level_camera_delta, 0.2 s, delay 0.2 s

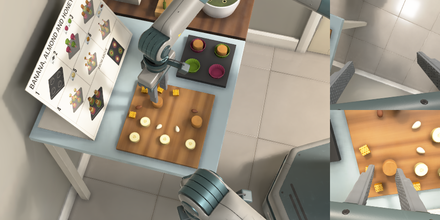R -44 1233 679, 1 100 0, -53 0 -85, 43. L 53 1047 227, 0 100 0, 27 0 -96, 128. Base. Camera 1307, -2 89 45, 100 2 0

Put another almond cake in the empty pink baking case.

R494502490500500501500 L500500501500500500500
